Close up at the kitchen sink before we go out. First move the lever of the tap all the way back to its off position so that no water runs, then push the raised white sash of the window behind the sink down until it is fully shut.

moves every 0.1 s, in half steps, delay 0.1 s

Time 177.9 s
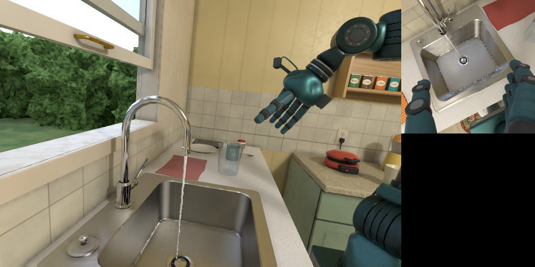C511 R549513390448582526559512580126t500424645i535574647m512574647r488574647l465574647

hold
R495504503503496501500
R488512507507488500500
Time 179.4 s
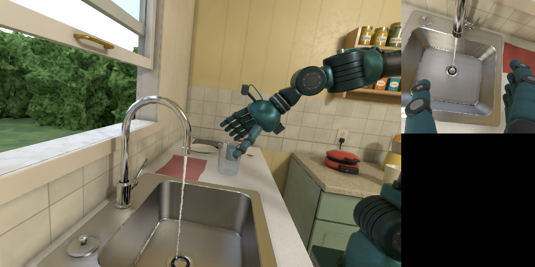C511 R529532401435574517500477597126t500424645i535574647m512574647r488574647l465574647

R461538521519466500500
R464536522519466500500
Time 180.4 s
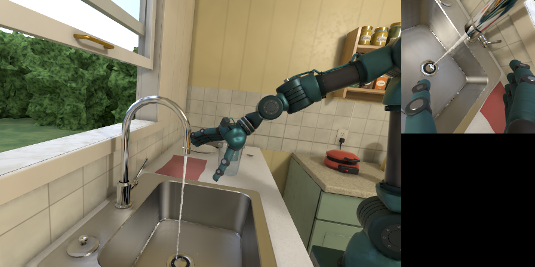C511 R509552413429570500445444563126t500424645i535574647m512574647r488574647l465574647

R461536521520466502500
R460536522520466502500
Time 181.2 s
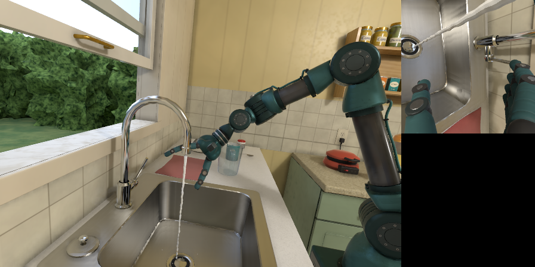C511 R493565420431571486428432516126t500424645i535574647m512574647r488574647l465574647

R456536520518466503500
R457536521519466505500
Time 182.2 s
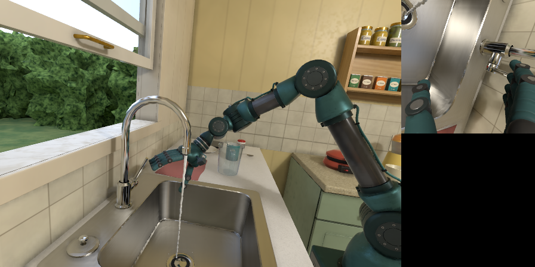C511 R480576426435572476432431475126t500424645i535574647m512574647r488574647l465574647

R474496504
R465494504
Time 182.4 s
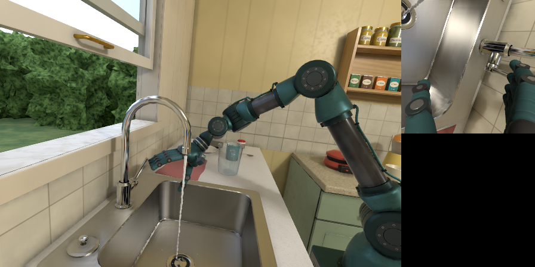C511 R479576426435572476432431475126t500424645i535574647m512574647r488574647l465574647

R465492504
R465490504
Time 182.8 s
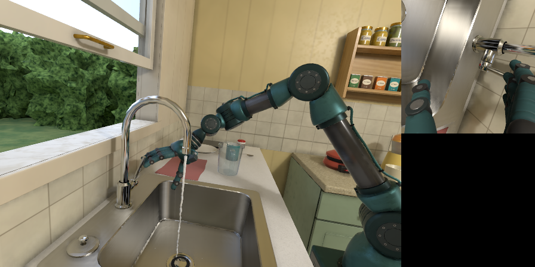C511 R472574427435572475433431474126t500424645i535574647m512568649r488574647l465574647

R463490508m500509497
R467492508m500510496
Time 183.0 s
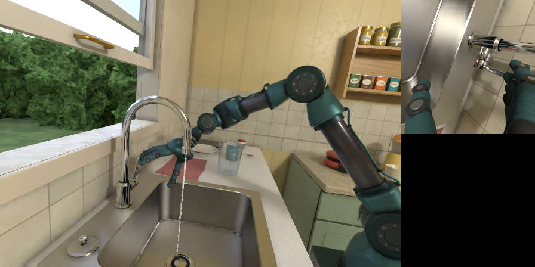C511 R468573428435572475433431474126t500424645i535574647m512568649r488574647l465574647

R474494506m500512496
R484496505m500513495
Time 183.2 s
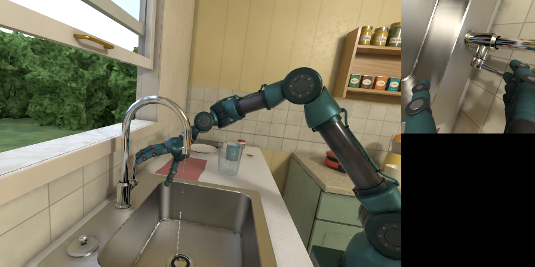C511 R466572428435572475433431473126t500424645i535574647m512566649r488574647l465574647

Rm500517494
Rm500520492
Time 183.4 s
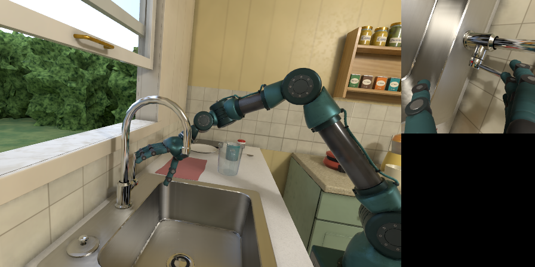C511 R466572428435571474434430473126t500424644i535574647m512564650r488574647l465574647

Rm500522491
Rm500523490
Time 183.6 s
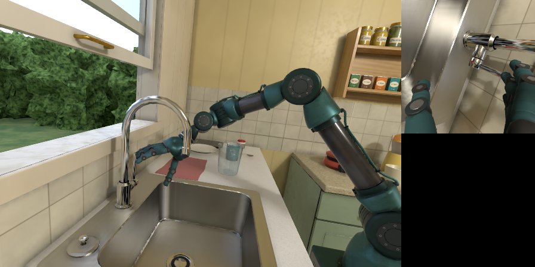C511 R466572428435571474434430473126t500424644i535574647m512564650r488574647l465574647

R499492505499508498500m500525489
R515476505m500526488
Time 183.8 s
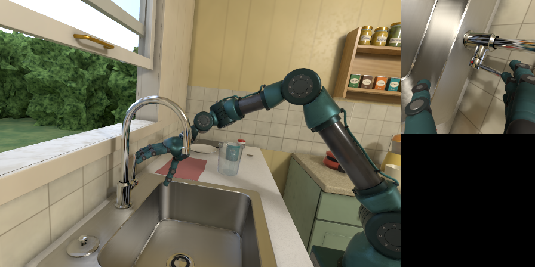C511 R466572428435571474434430473126t500424644i535574647m512565650r488574647l465574647

R530448508498512501500m500525488
R538422510498514504500
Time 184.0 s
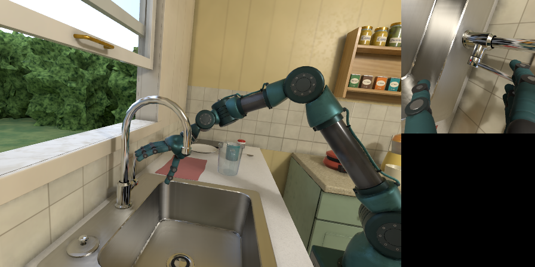C511 R467570428434571475434429473126t500424644i535574647m512581644r488574647l465574647

R531396509497514507500m500492505
R516390507496514509500m500485508
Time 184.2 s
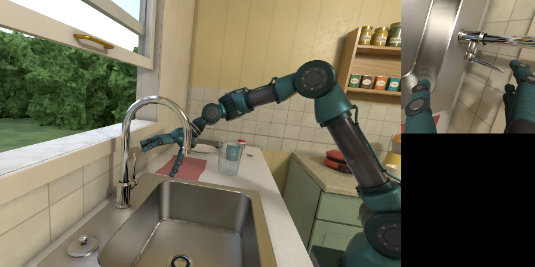C511 R471560430431569478434428478126t500424644i535574647m512591638r488574647l465574647

R500386504496514509500m500485508
R491384501497514511500m500491504
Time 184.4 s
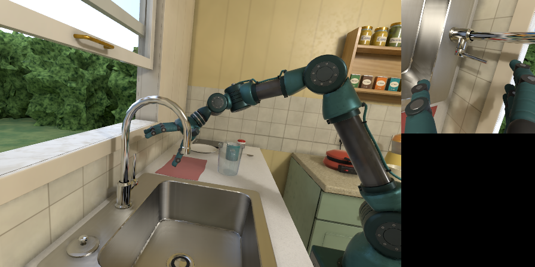C511 R472552430429567480435426481126t500424644i535574647m512583643r488574647l465574647

R483388499499514510500
R480388493500514512500
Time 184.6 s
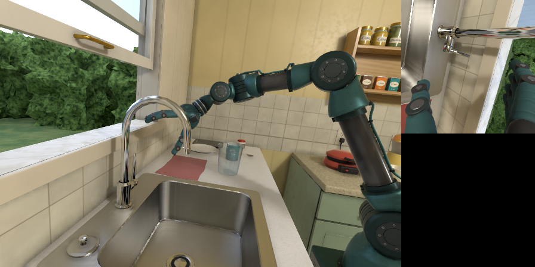C511 R471537430425564484438423486126t500424644i535574647m512575646r488574647l465574647

R475390489500516512500
R471390482500516512500
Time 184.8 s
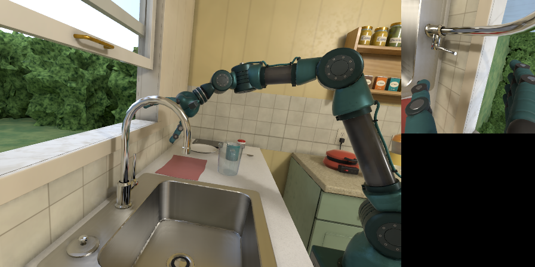C511 R469526430422561488440421489126t500424644i535574647m512575646r488574647l465574647

R467390473500518512500
R465394469500518512500
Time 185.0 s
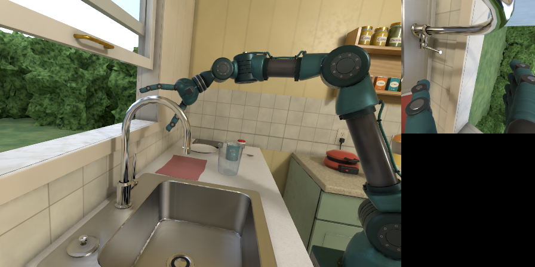C511 R466515428419558492442419493126t500424644i535574647m512575646r488574647l465574647

R463398462501520513500
R456404454503520512500
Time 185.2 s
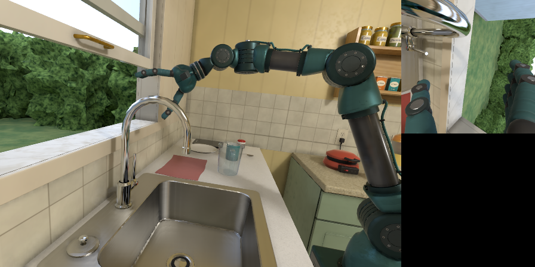C511 R462504425416555497445416496126t500424644i535574647m512575646r488574647l465574647

R452410443503522512500
R448418436502522511500
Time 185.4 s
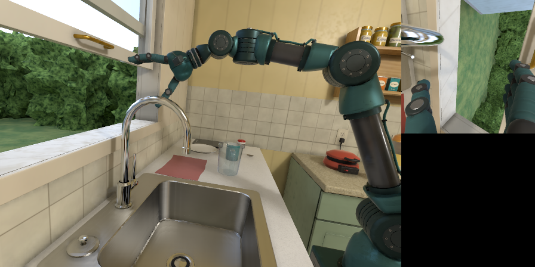C511 R458494420414551504449414499126t500424644i535574647m512575646r488574647l465574647

R442432427500524512500
R436444417500524512500
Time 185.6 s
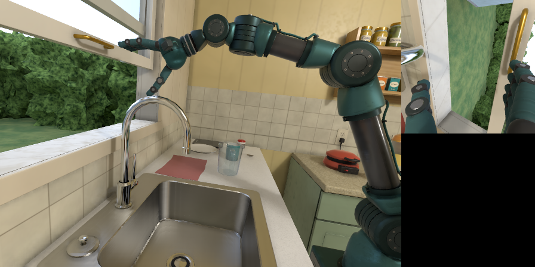C511 R454488415413549509451413502126t500424644i535574647m512575646r488574647l465574647

R437466410500524512500
R437488403502524511500
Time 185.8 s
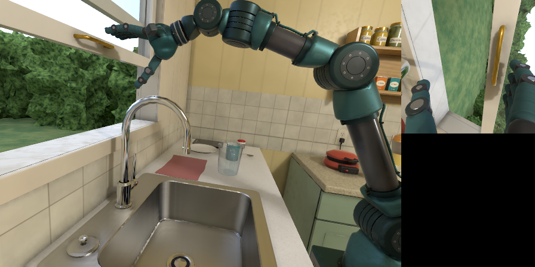C511 R447482408413546516455411507126t500424644i535574647m512575646r488574647l465574647

R444508415502522508500
R456522431500518504500
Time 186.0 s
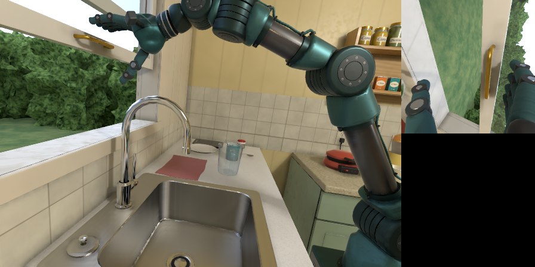C511 R441479398413543523458410511126t500424644i535574647m512575646r488574647l465574647

R474518457500512504500
R488512479
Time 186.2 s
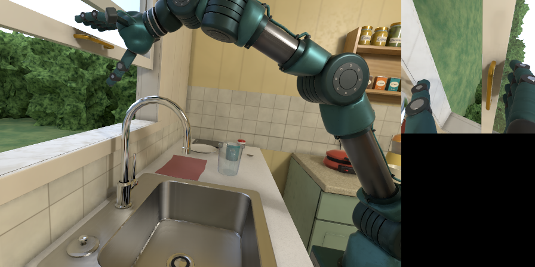C511 R436482390414542529461409514126t500424644i535574647m512575647r488574647l465574647

hold
hold
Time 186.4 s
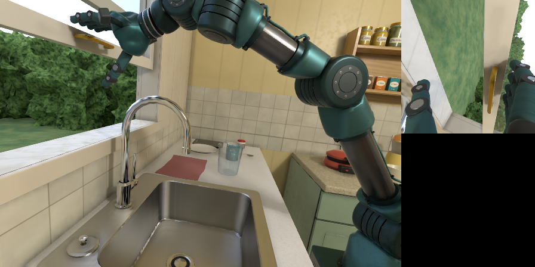C511 R435483388414540530462409514126t500424644i535574647m512575647r488574647l465574647

hold
R497514499
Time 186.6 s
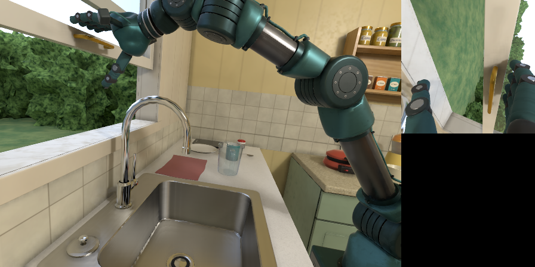C511 R435483388414540530462409514126t500424644i535574647m512575647r488574647l465574647

R496526500501500497500
R498538501
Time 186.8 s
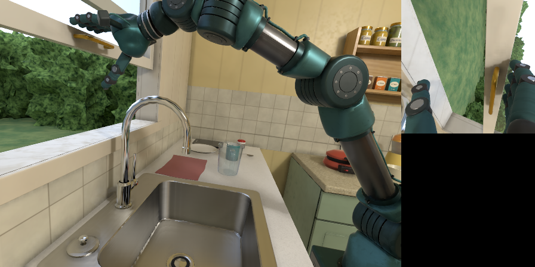C511 R435484388414541530462409514126t500424644i535574647m512575647r488574647l465574647

R500546500498502497500
R503564498496504493500
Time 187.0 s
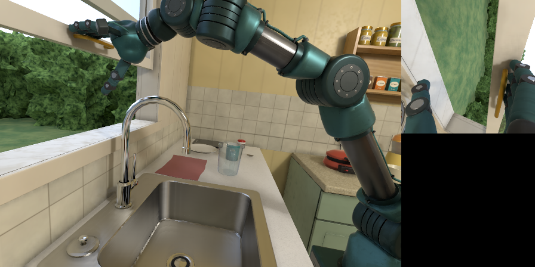C511 R434487388414541530461409513126t500424644i535574647m512575646r488574647l465574647

R502588496495506487500m500495502
R504604495494506483500m500491504r500492504l500491504
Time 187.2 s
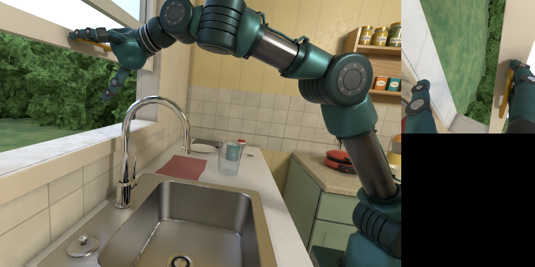C511 R435493388415543531460410515126t500424644i535574647m512582643r488581643l465582643

R504608495491506482500m500489505r500490504l500489505
R504608495491506482500m500487505r500489505l500487505
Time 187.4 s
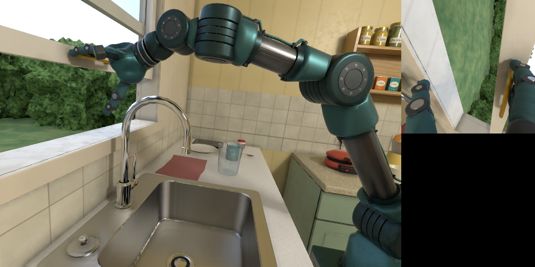C511 R436503388418547532456412517126t500424644i535574647m512582643r488581644l465582643

R505608497491506482500m500486506r500488505l500486506
R507608496493504481500m500486505r500488504l500486505
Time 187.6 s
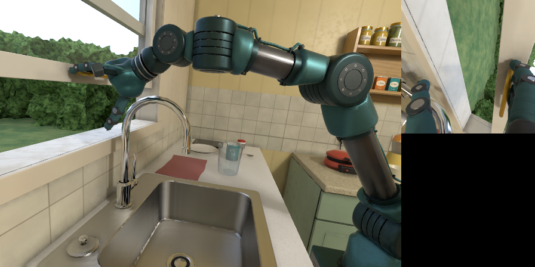C511 R436512387421552532452414520126t500424644i535574647m512580644r488578645l465580644

R507608496493504481500m500486505r500489504l500486505
R507608496491504482500m500486505r500489504l500486505
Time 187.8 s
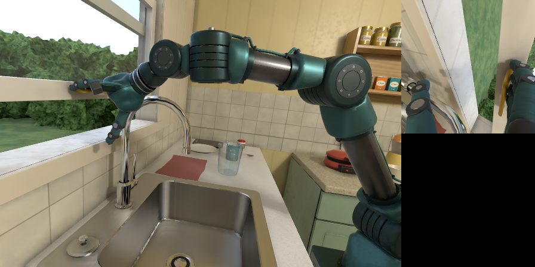C511 R437522387424556532448417522126t500424644i535574647m512577645r488575646l465577645

R507606496491502482500m500486505l500486505
R508594498491500482500m500486505
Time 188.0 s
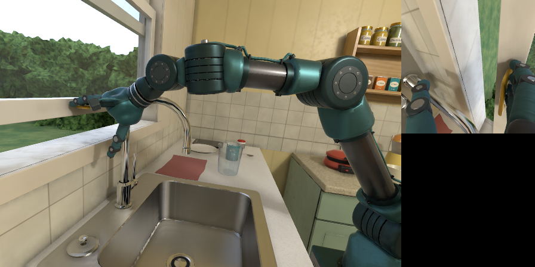C511 R437529386426560532445420524126t500424644i535574647m512576645r488574646l465576645

R506576499493500485500
R506558499496502489500l500488504
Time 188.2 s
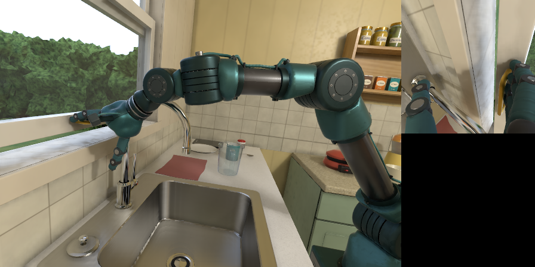C511 R438539386430565530440424525126t500424644i535574647m512574646r488572648l465574647

R503544498495502491500m500488504r500494502
R503536498496502493500r500495502
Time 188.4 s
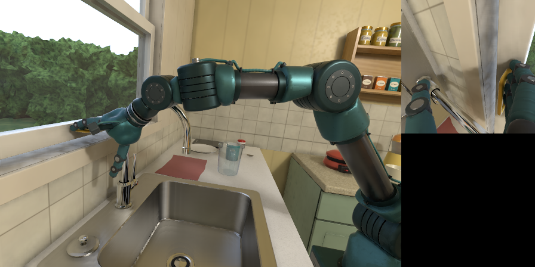C511 R438544386432567530439426526126t500424644i535574647m512574647r488571648l465573647

R504532500r500496501
R504524500497500495500r500497501
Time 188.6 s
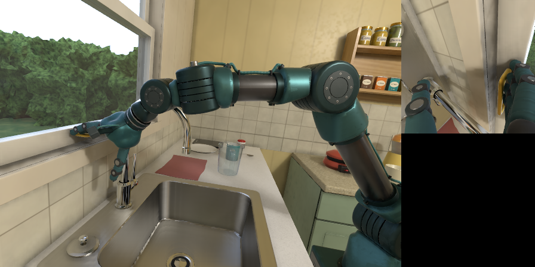C511 R438546386432568529438426527126t500424644i535574647m512573647r488571648l465573647

Rm500488504r500496501
hold
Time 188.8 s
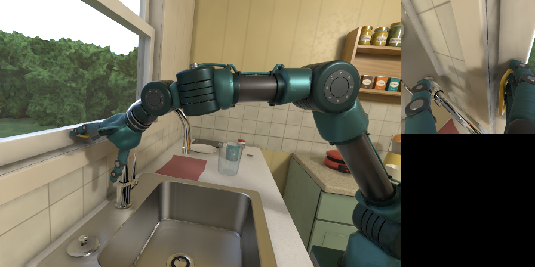C511 R438547386432567529438426527126t500424644i535574647m512575646r488573647l465575646

Rm500486505
hold
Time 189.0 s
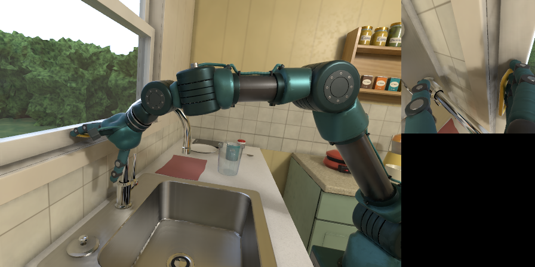C511 R438547386432567529438426526126t500424644i535574647m512576646r488574647l465576646

R504506500r500495502l500486505
R510486497m500485505l500485505
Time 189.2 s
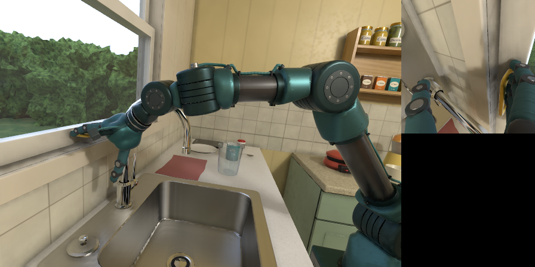C511 R438547386432567529438426526126t500424644i535574647m512576646r488574647l465576646

R522458489496502493500m500485505
R539428479m500488503r500497501
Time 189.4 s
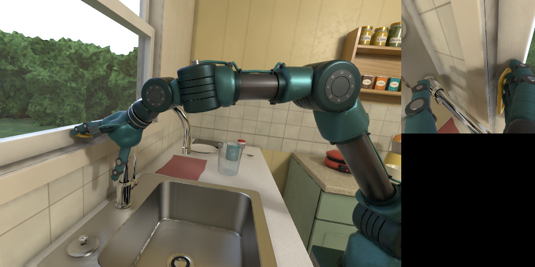C511 R439544385433569529437427527126t500424644i535574647m512569649r488571648l465569648

R556412469497498495500m500499500r500502499l500501500
R571416460499496494500m500509497r500504498l500509497
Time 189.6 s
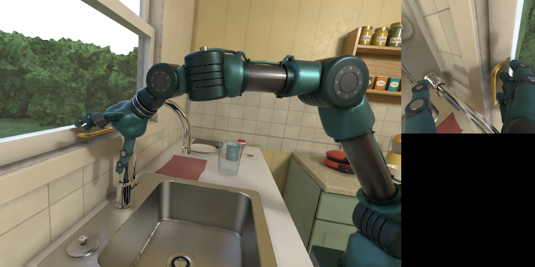C511 R444536383434570528436428528123t500424644i535574647m512561651r488569648l465562651

R579432457498494492500m500512496l500511496
R584440454498494492500r500503499
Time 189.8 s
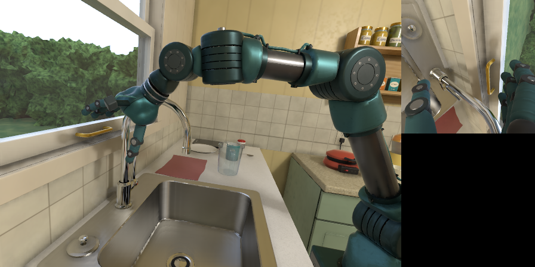C511 R451529379435571527434430527126t500424644i535574647m512567649r488572647l465568649

R578452463497494495500m500505498
R564464466498494497500
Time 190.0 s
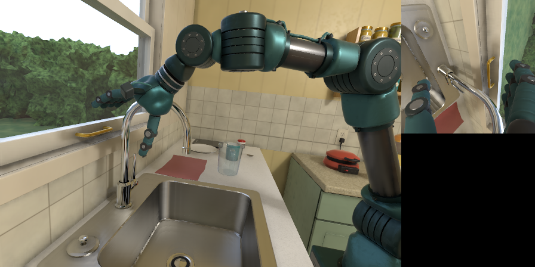C511 R460523374436573524432432526126t500424644i535574647m512572647r488574647l465572647

R543478479498496497500l500501500
R520492490
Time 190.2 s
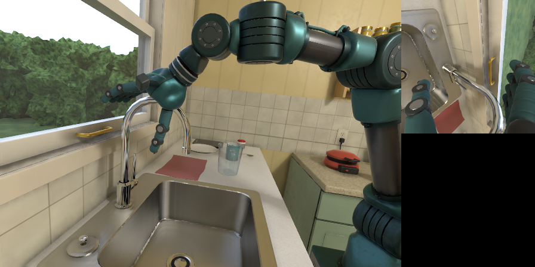C511 R466520371436574523431432525126t500424644i535574647m512573647r488574646l465573647

R504500500
hold
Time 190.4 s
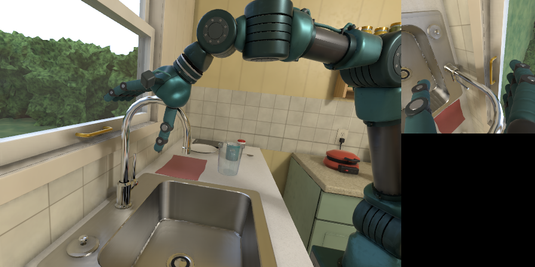C511 R467519370437574522430433525126t500424644i535574647m512573647r488574646l465574647

hold
hold
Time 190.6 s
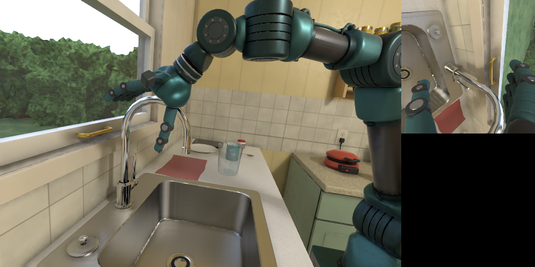C511 R467519370437574522430433525126t500424644i535574647m512573647r488574646l465574647

hold
hold
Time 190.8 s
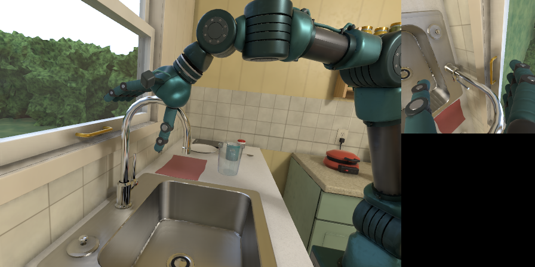C511 R467519370437574522430433525126t500424644i535574647m512573647r488574646l465574647

hold
hold
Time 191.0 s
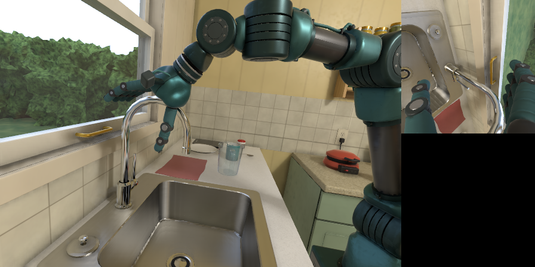C511 R467519371437574522430433525126t500424644i535574647m512573647r488574646l465574647

hold
hold
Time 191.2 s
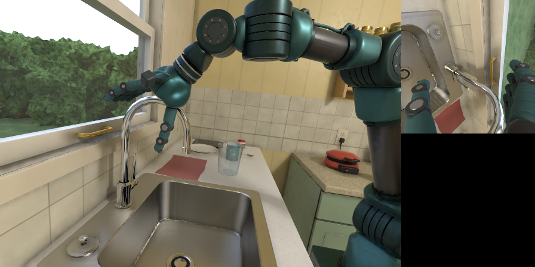C511 R467519371437574522430433525126t500424644i535574647m512573647r488574646l465574647

hold
hold
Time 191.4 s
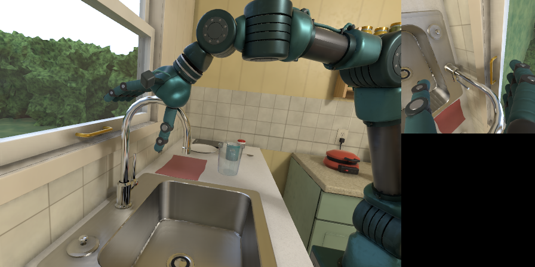C511 R467519371437574522430433525126t500424644i535574647m512573647r488574646l465574647

hold
hold
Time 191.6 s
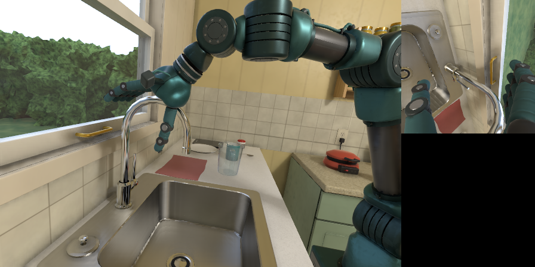C511 R467519371437574522430433525126t500424644i535574647m512573647r488574646l465574647

hold
hold
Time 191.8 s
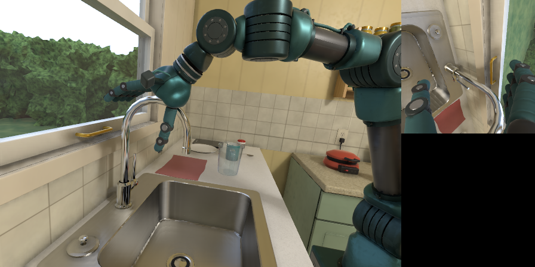C511 R467519371437574522430433525126t500424644i535574647m512573647r488574646l465574647

done
